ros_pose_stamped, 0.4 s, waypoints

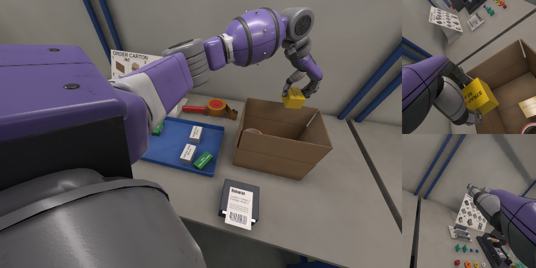R 467 -369 332, 49 8 -87, 85 15 50, 30, tips 55 104 74, 26 144 97, 4 153 102, -18 147 95. L 613 215 287, 3 11 -99, -68 73 6, 45, tips 16 -16 124, 21 -76 126, 4 -76 125, -12 -76 121. Base. Head 51 48. Camera 69 61 601, 42 52 -75, 77 -63 0
right_pose: {position: {x: 0.4672, y: -0.3695, z: 0.3316}, orientation: {x: 0.623, y: 0.738, z: 0.197, w: 0.167}}
right_gripper: {position: 0.0298}
right_thumb: {thumb_x: 0.0552, thumb_y: 0.1037, thumb_z: 0.0743}
right_index: {index_x: 0.0264, index_y: 0.1436, index_z: 0.0967}
right_middle: {middle_x: 0.0044, middle_y: 0.1534, middle_z: 0.1022}
right_ring: {ring_x: -0.0178, ring_y: 0.1470, ring_z: 0.0953}
left_pose: {position: {x: 0.6126, y: 0.2149, z: 0.2866}, orientation: {x: -0.362, y: 0.930, z: 0.046, w: 0.032}}
left_gripper: {position: 0.0452}
left_thumb: {thumb_x: 0.0160, thumb_y: -0.0158, thumb_z: 0.1244}
left_index: {index_x: 0.0209, index_y: -0.0757, index_z: 0.1256}
left_middle: {middle_x: 0.0037, middle_y: -0.0763, middle_z: 0.1253}
left_ring: {ring_x: -0.0122, ring_y: -0.0756, ring_z: 0.1213}
base: {forward: 0.0000, left: 0.0000, turn_left: 0.000}
head: {pan: 0.886, tilt: 0.841}

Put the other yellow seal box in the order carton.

right_pose: {position: {x: 0.4669, y: -0.3694, z: 0.3314}, orientation: {x: 0.624, y: 0.737, z: 0.197, w: 0.167}}
right_gripper: {position: 0.0294}
right_thumb: {thumb_x: 0.0552, thumb_y: 0.1037, thumb_z: 0.0742}
right_middle: {middle_x: 0.0043, middle_y: 0.1530, middle_z: 0.1028}
right_ring: {ring_x: -0.0178, ring_y: 0.1471, ring_z: 0.0955}
left_pose: {position: {x: 0.6255, y: 0.1703, z: 0.2750}, orientation: {x: -0.374, y: 0.924, z: 0.057, w: 0.050}}
left_gripper: {position: 0.0305}
left_thumb: {thumb_x: 0.0159, thumb_y: -0.0288, thumb_z: 0.1225}
left_index: {index_x: 0.0207, index_y: -0.0666, index_z: 0.1243}
left_middle: {middle_x: 0.0037, middle_y: -0.0736, middle_z: 0.1248}
left_ring: {ring_x: -0.0119, ring_y: -0.0733, ring_z: 0.1208}
